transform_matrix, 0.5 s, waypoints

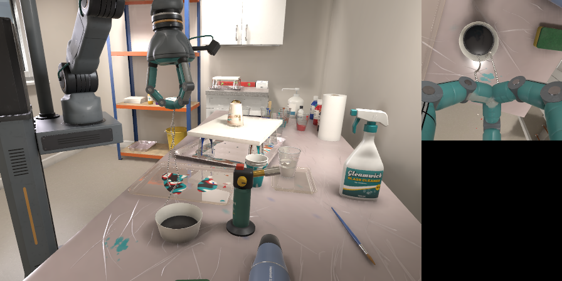R 162 -659 304, 2 -14 -99, -78 -62 7, 0, tips 0 -6 134, 6 4 134, -7 4 135. Camera -75 -1163 401, 51 81 -29, 84 -54 1
matrix: 0.624 -0.781 0.022 0.162 -0.772 -0.620 -0.136 -0.659 0.120 0.068 -0.990 0.304; gripper: 0.000; thumb: 0.000 -0.006 0.134; index: 0.006 0.004 0.134; middle: -0.007 0.004 0.135

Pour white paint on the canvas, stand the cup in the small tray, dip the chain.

thumb: 0.000 0.001 0.129; index: -0.004 -0.002 0.127; middle: 0.003 -0.002 0.127
